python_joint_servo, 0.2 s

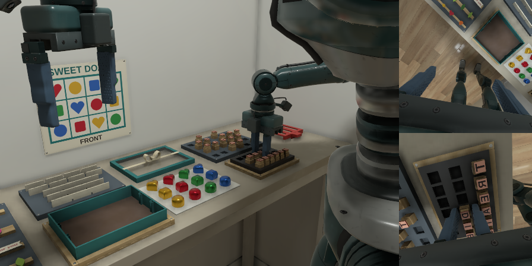R joints -35 48 7 120 43 -81 -44, 233 -385 33, 0 0 -100, -87 49 0, 27. L joints 88 47 -83 120 -89 95 -107, 384 162 295, 0 0 -100, 0 -100 0, 110. Torso joints 508. Base. Camera 91 515 398, 32 -89 -32, -94 -34 -1
right.servo_j([-0.608, 0.829, 0.124, 2.090, 0.745, -1.418, -0.761])
right.gripper.move(0.027)
left.servo_j([1.528, 0.819, -1.451, 2.091, -1.552, 1.662, -1.871])
left.gripper.move(0.110)
torso.move(0.508)
base.move(0.000, 0.000, 0.000)

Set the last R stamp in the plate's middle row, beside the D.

right.servo_j([-0.617, 0.838, 0.142, 2.108, 0.758, -1.431, -0.755])
right.gripper.move(0.032)
